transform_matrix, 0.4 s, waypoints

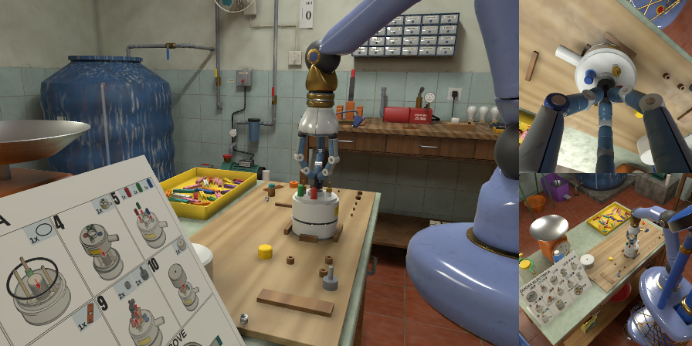R 447 55 156, 0 0 -100, -36 93 0, 6, tips 0 -11 145, 10 6 145, -10 5 145. Base. Camera 18 804 371, 60 -76 -25, -78 -62 1
matrix: -0.931 -0.365 0.004 0.447 -0.365 0.931 -0.003 0.055 -0.002 -0.004 -1.000 0.156; gripper: 0.006; thumb: 0.000 -0.011 0.145; index: 0.010 0.006 0.145; middle: -0.010 0.005 0.145
base: 0.000 0.000 0.000

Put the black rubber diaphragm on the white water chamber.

matrix: -0.929 -0.370 -0.003 0.446 -0.370 0.929 -0.006 0.055 0.005 -0.004 -1.000 0.149; gripper: 0.000; thumb: 0.000 -0.003 0.141; index: -0.002 -0.001 0.138; middle: 0.001 0.000 0.139
